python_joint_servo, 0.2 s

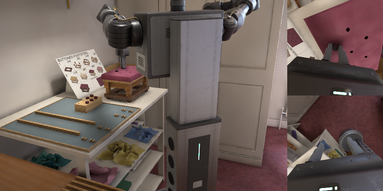R joints 125 57 -124 121 -78 14 39, 430 -399 253, 0 0 -100, -93 -36 0, 75. L joints 103 -1 -125 55 -68 30 71, 648 108 191, -1 1 -100, -97 -24 0, 20. Torso joints 776. Base. Camera -1023 529 575, 89 -30 -33, -33 -94 -3
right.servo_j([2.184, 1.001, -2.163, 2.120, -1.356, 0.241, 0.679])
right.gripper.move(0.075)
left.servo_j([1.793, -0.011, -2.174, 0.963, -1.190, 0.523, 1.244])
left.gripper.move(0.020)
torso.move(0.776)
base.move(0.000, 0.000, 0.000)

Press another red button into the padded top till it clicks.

right.servo_j([2.182, 0.999, -2.163, 2.115, -1.355, 0.241, 0.676])
left.servo_j([1.775, -0.016, -2.180, 0.947, -1.180, 0.518, 1.240])
left.gripper.move(0.011)
